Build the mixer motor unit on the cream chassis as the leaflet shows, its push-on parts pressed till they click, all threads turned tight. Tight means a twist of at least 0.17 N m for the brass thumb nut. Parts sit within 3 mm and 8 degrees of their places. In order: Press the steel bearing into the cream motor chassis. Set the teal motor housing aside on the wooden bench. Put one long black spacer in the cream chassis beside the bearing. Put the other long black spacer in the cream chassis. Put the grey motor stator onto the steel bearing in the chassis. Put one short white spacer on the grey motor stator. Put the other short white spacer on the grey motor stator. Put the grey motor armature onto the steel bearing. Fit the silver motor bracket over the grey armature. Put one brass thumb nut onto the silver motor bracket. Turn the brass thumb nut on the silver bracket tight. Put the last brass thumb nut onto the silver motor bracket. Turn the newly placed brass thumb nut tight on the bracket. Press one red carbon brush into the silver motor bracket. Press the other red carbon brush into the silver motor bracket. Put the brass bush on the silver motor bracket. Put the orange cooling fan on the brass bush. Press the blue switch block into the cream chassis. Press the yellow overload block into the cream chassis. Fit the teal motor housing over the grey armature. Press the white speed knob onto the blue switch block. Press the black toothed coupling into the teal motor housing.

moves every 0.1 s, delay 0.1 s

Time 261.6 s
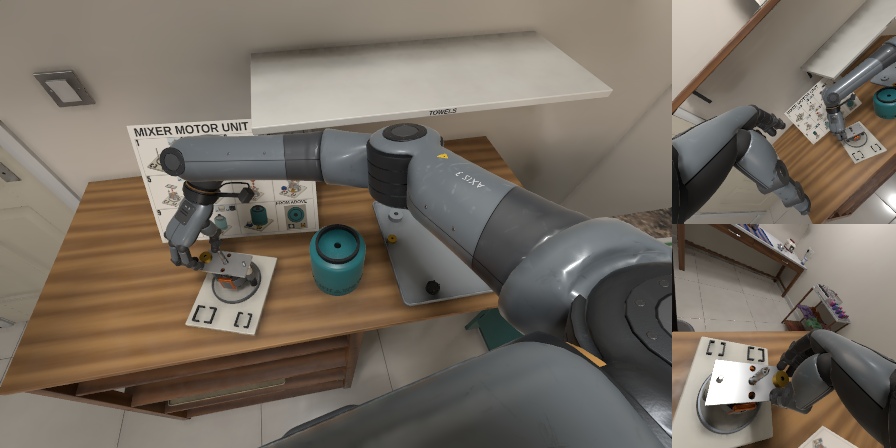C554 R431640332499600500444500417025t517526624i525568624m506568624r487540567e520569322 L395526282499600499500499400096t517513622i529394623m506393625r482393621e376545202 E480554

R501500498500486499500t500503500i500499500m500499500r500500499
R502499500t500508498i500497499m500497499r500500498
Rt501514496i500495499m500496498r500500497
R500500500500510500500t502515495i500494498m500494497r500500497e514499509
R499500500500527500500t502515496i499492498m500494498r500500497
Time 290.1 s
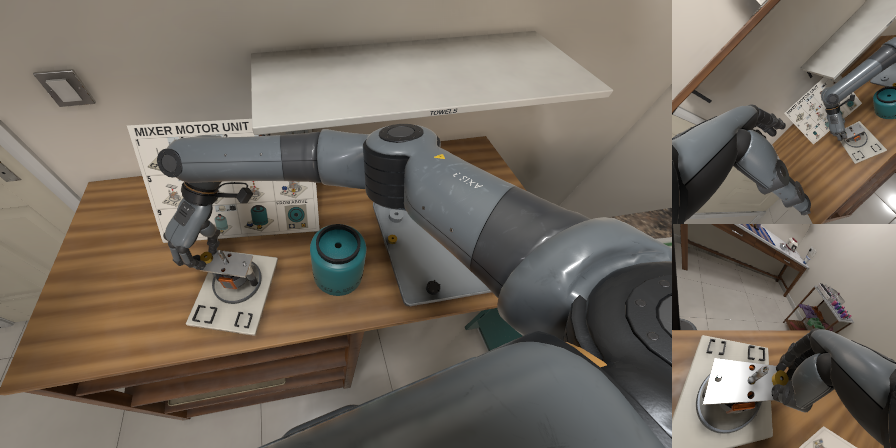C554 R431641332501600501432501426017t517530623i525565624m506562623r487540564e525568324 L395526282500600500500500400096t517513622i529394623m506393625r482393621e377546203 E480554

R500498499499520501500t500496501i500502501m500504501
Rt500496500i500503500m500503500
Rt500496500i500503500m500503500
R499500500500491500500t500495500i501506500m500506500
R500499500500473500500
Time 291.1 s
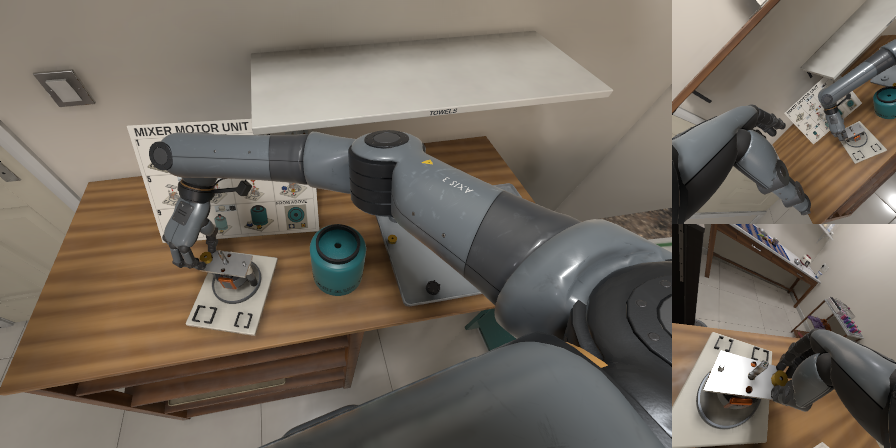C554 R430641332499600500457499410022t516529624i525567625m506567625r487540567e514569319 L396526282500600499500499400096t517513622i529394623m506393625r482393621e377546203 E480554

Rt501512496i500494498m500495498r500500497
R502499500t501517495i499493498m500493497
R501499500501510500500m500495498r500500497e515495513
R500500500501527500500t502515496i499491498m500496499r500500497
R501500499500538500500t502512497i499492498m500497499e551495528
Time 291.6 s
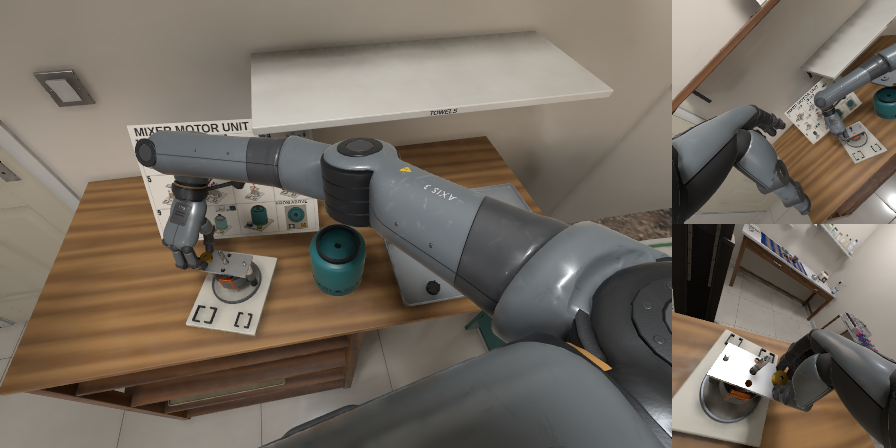C554 R431641331500600500463500407016t516531623i525565625m506562623r487540564e511567317 L396526282500600499500499400096t517513622i529394623m506393625r482393621e377546202 E480554

R501500498499543501500t501504499i500497499m500499500r500500501
R500500499500544501500t500499500i500501500m500501500
R500499499500530500500t500499500i500502500m500502500
R500498498499512500500t501498500i500502500m500502500e510491504
Rt501498500i500502500m500502500
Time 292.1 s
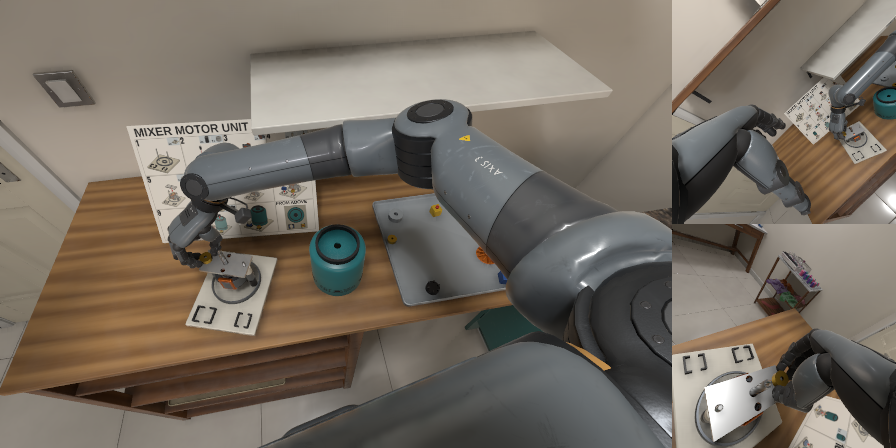C554 R430641331500600500413500452019t515529623i525566625m506563623r487540564e532563328 L395526282500600499500499400096t517513622i529394623m506393625r482393621e376546203 E480554

R499499500500499500500t501495500i501505500m500506500
R500499501501484500500t501493500i501505500m500507501r500500502
R500500501501465500500t501500500i500498500m500500501r500500503
R500501501500457500500t501505500i500495500
R499501500499457500500t500505501
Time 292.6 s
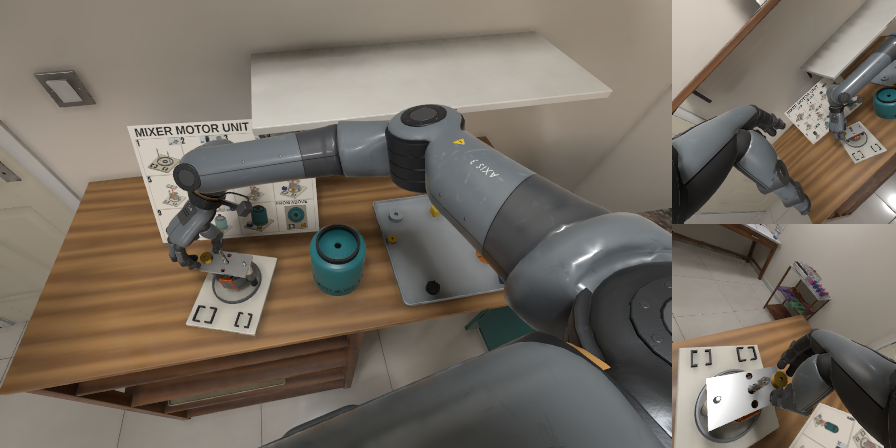C554 R430640332500600501425501434031t516522623i526571625m506570624r487540565e527565326 L395526282500600500500500400096t517513622i529394623m506393625r482393621e376546203 E480554

R498500500499462500500t500504500i500495500m500496500
R500500499500477500500t500499500i500499500m500501500
Rt501504499i500497499m500498499r500500499
Rt501511497i500495498m500496498r500500497
R502500501500503499500
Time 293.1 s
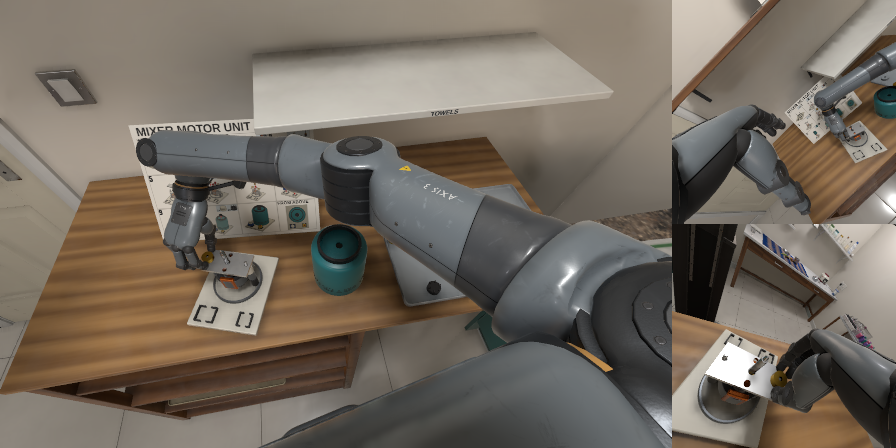C554 R431641332499600500468500405022t517527623i525566625m506565624r487541567e510567316 L396527283500600500500500400096t517513622i529394623m506393625r482393621e377546203 E480554

R500500500500518499500t501507498i500496499m500498499r500500497
R500500500500532500500t502507499i500494499m500498500r500500497
R501500499500540501500t501505499i500496499m500499500r500500499
R501500499500544500500t500501500i500499500m500501500r500500501
R501500499500540500500t500499500i500501500m500502500r500500502
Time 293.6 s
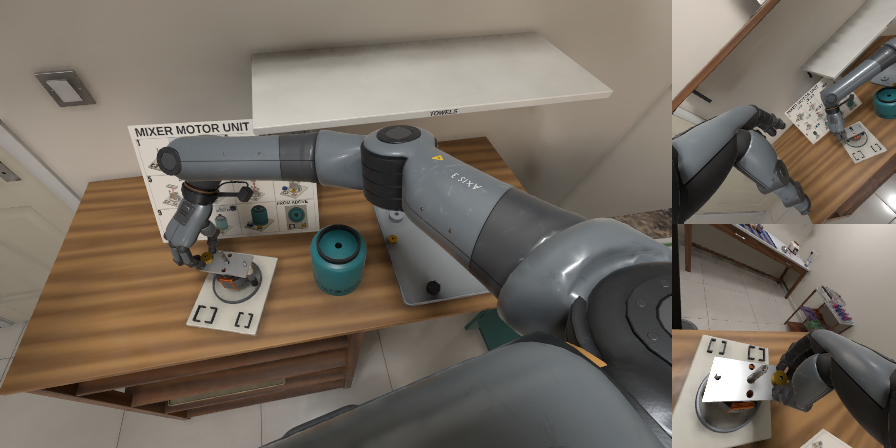C554 R431641332500600500434500425017t516529623i525565624m506562623r487541562e524568324 L395527282500600500500500400096t517513622i529394623m506393625r482393621e377546203 E480554

R500500498499522501500i500502500m500502500
R499500499500507501500t500498500i500502500m500502500
R499501500500501500500t500497500i500503500m500503500
Rt500494500i500505500m500506501r500500501
Rt501493500m500506501r500500502
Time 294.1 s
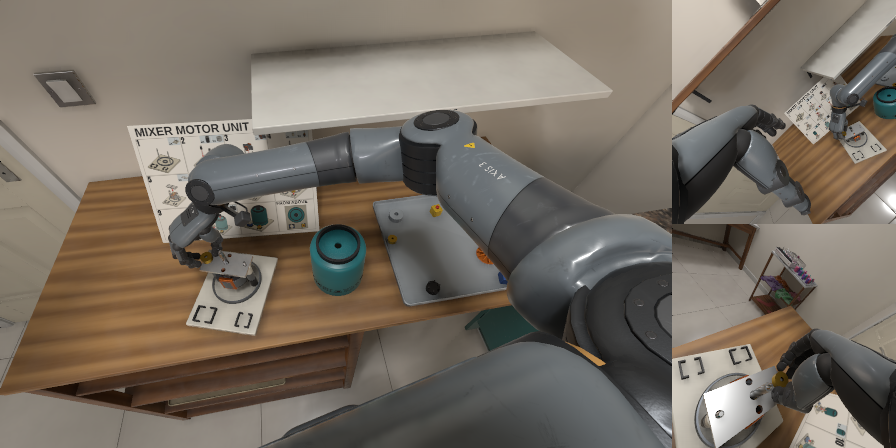C554 R431641331500600500411500454023t516527623i525568625m506565623r487541564e534566328 L396527282500600500500500400096t517513622i529394623m506393625r482393621e377546203 E480554

R500499500t501495500i500503500m500505501
Ri500502500
R500499500500488500500m500502500r500500501
R500499501500468500500t500501500i500500501m500500501
R500500501500458500500t500505500i500496500m500496500
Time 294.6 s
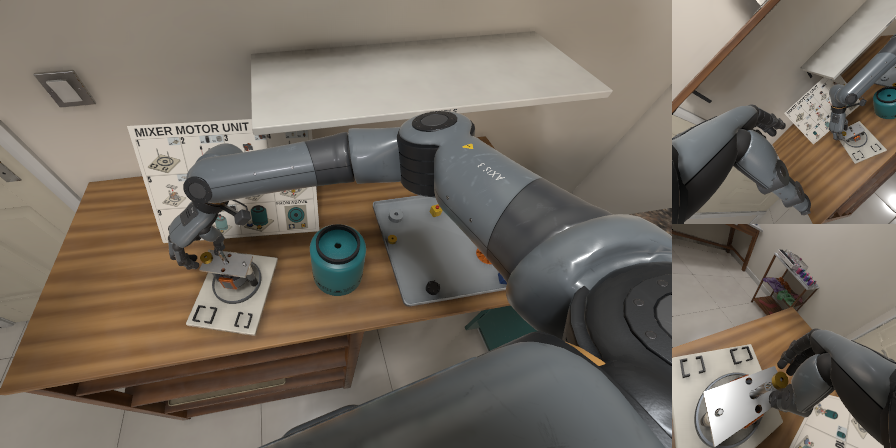C554 R430641331500600500415500448035t517521623i526573625m506572624r487541566e532567327 L395526282500600500500500400096t517513622i529394623m506393625r482393621e376546203 E480554

R499501500500459500500i500495500
R499501500500461500500i499493500m500494500
R500500498500472500500t500503501i499494500m500495500
R501499498500488499500i500498500m500496500
Rt500503501i500501500m500497500
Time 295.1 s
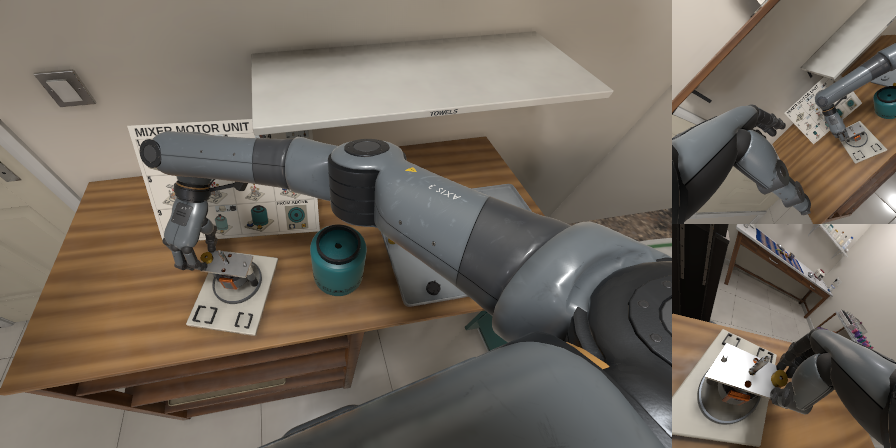C554 R431641331499600499467499406024t517526623i525566625m506566625r487541567e510569316 L396527282500600499500499400096t517513622i529394623m506393625r482393621e377546203 E480554

Rt500501500i500498500m500499500
R501500501500512500500t501509498i499494499m500496499r500500499e518500513
R499501500500528500500t500503500i500497500m500499500r500499500
R501501500500538500500t500500499i500501499m500503500
R501500500500543500500t500493499i501507499m500510500r500500501e552497522
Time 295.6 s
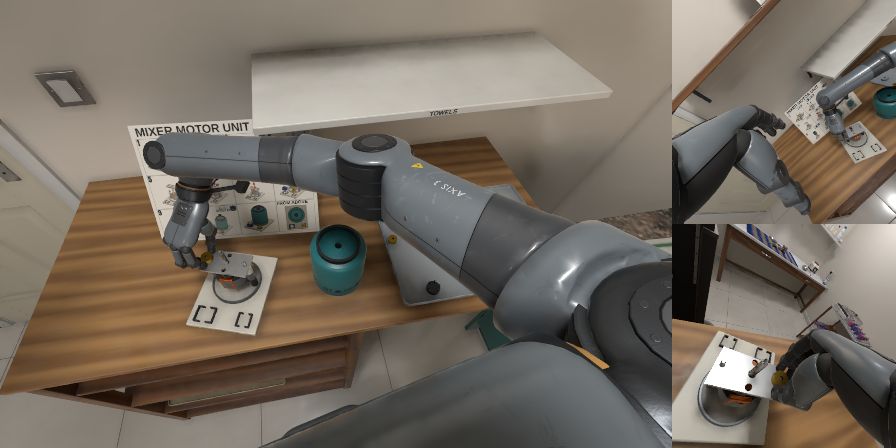C554 R431641332500600500445500417019t516528624i525565625m506562624r487540566e522569323 L396527282500600500500500400096t517513622i529394623m506393625r482393621e377546203 E480554

R501500500500544500500t501491499i501510499m500510500
R500499498500529501500
R499498498500511501500t500497500i500503500
R499498500500502501500
R500500500500498500500i500498500
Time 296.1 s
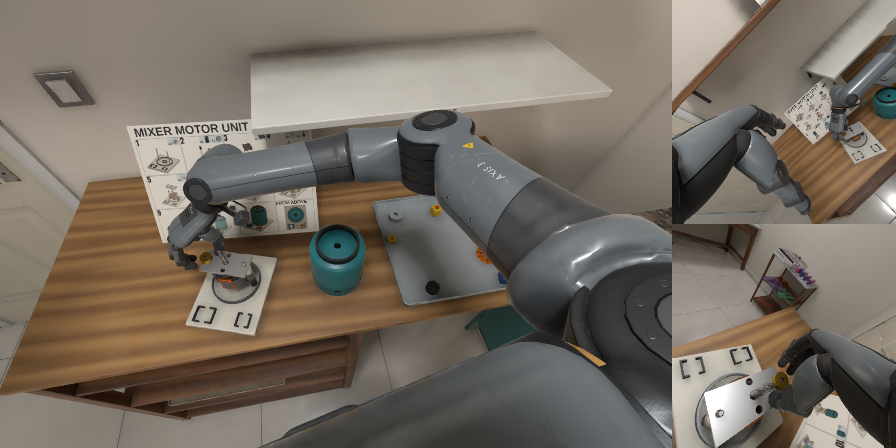C554 R430640331500600500412500453037t517520623i526575624m506573624r487540567e533566327 L395526282500600500500500400096t517513622i529394623m506393625r482393621e376546203 E480554

R500501501500482500500
R500500501500464500500t500502500m500498500
R500500500500458500500t500508500i499494500m500495500
R499500499500459500500t500509500i499491500
R499501500500463500500t500503500i500496500m500495500
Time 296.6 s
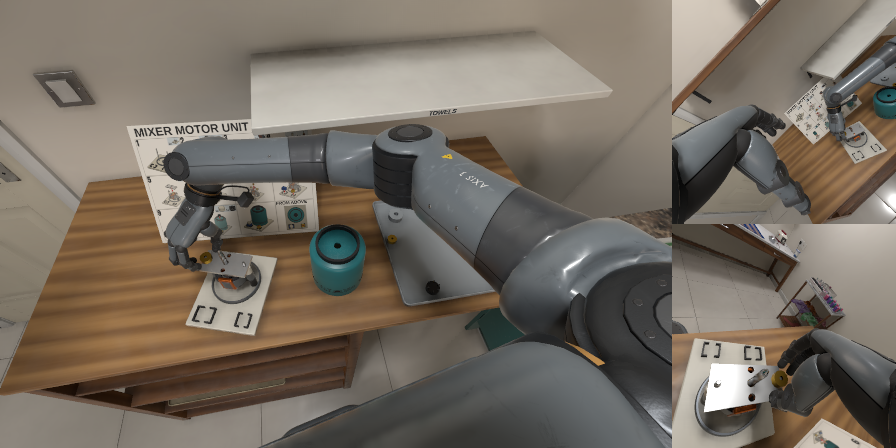C554 R430641332500600500438500422032t517523623i526572624m506571624r487540567e523569323 L395526282499600499500499400096t517513622i529394623m506393625r482393621e376546203 E480554

R500500499499477499500t500502500i500496500m500495500
R501500499500492499500t500502500i500501500
Rm500497500
R502500501500503500500t500501500i500499500m500499500
R501500501500516500500t501507498i500495499m500497498r500500497e523499517
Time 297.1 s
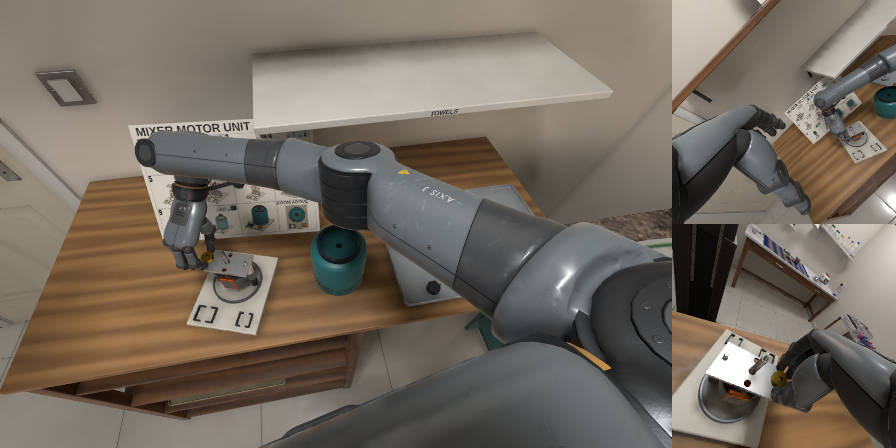C554 R431641332500600500469500405021t517528623i525567624m506564624r487540567e508568315 L396526282500600500500500400096t517513622i529394623m506393625r482393621e377546203 E480554

R500500500501530500500t502513496i499492498m500494497
R501500499500538500500t501511497i500494498m500496498
R501500499500543500500t501505499i500498499m500501500
R501500499500542500500t501496500i500504500m500508501r500500502e539489516
R500499498499526501500t501491501i501507501m500511502
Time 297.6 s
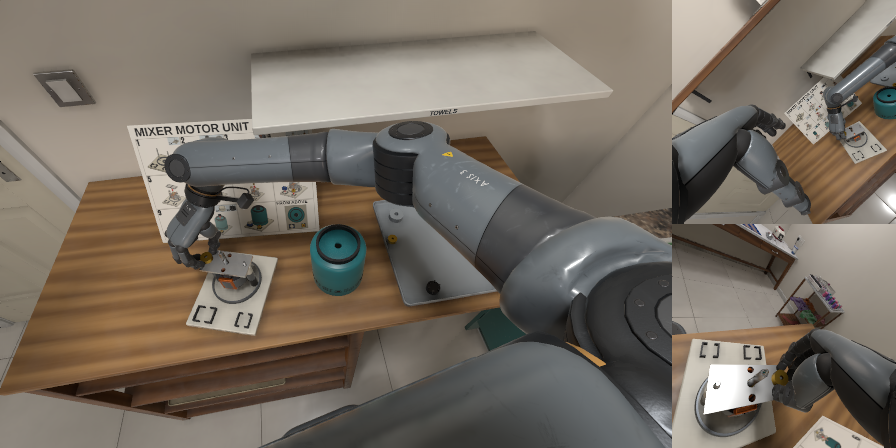C554 R430641332501600501425501434017t516530623i525566624m506561623r487540564e528568325 L395526282500600500500500400096t517513622i529394623m506393625r482393621e377546203 E480554

R499498498499509501500t501490501i501507501m500510502
Rt500493501m500506501r500500501
R499500501500496500500i500501500m500502500
R500500501500478500500
R501500501500462500500t500506500i500496500m500496500
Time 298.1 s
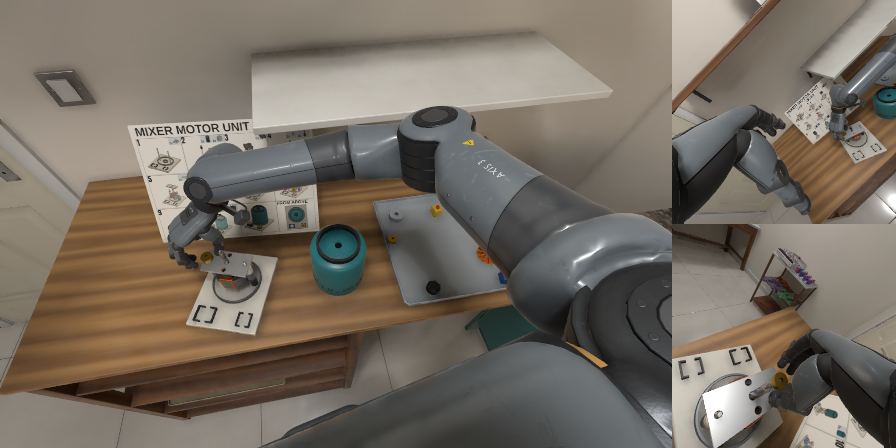C554 R431640331500600500412500452036t517520624i526573625m506573625r487540566e533566328 L396526282500600500500500400096t517513622i529394623m506393625r482393621e377546203 E480554

R500500500500457500500i499494500m500495500
R499500500500458500500t500506500m500495500
R499500499500465500500t500505500i499494500m500494500
R500500498500481500500t500504500i500499500m500495500
Rt500502499i500497499m500498499
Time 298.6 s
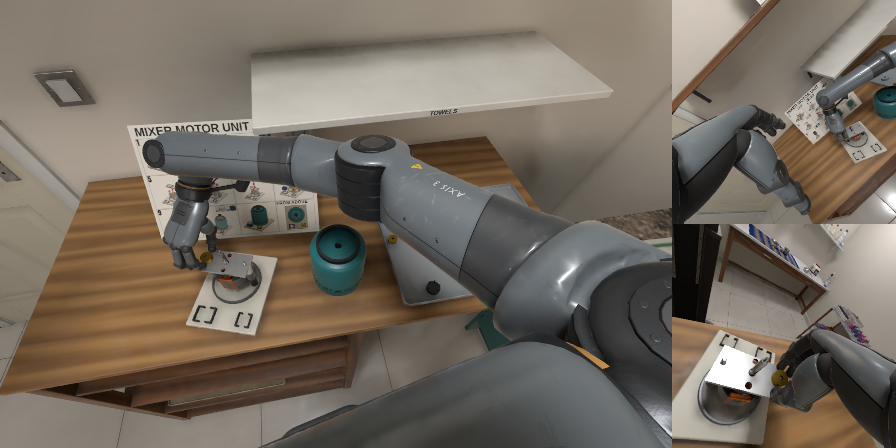C554 R431641332499600500464499407024t517527624i525567625m506567625r487540567e511569317 L396526282500600499500499400096t517513622i529394623m506393625r482393621e377546203 E480554

Rt500508498i500495499m500497499r500500498
R501500501500506499500t501510497i500494498m500497498r500500497
R500500501500520499500t501506498i500496499m500498499
R500501500500533500500t502506499i500495499m500499500r500500497
R501500499500540500500t501503499i500497499r500500499
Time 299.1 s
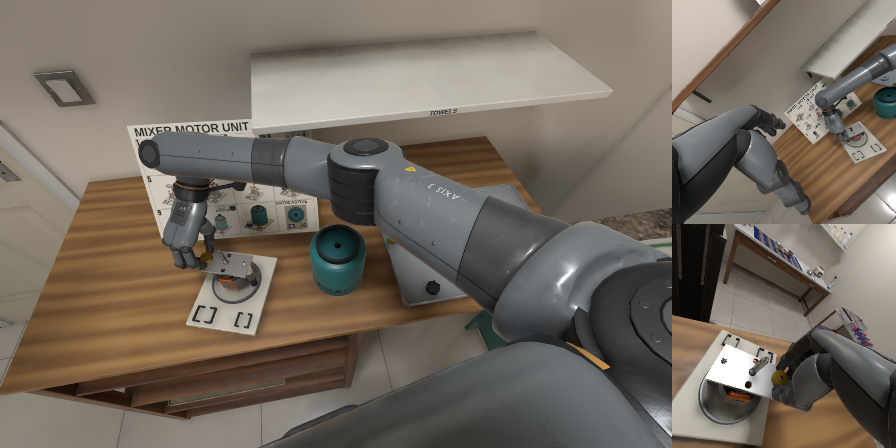C554 R430641332500600500457500410017t516530623i525565624m506562623r487540564e513569318 L396526282500600500500500400096t517513622i529394623m506393625r482393621e377546203 E480554

R501500499500544500500t500501500i500499500m500501500r500500501
R501500499500538501500t500499500i500501500m500502500
R500500498500520501500t500498500i500502500m500503500
Rt500498500i500503500m500503500
Rt500497500i500503500m500503500
